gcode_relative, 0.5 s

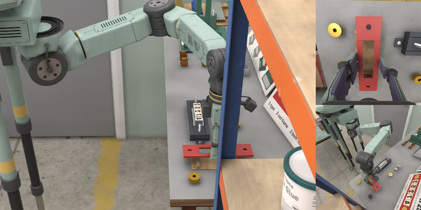R 675 -255 831, 0 0 -100, 8 100 0, 47. Camera 421 -1228 1601, 8 84 -54, 99 -10 -1

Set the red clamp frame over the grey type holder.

G91 G1 X-10.5 Y93.2 Z30.7 A0.1 B-0.1 C45.2 S37.6
